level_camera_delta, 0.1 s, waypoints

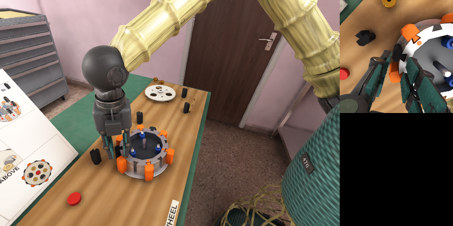R -108 367 306, 1 100 0, 96 -1 28, 28. Camera 463, 6 60 80, 99 -10 0

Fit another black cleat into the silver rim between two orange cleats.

R500499500500500500500
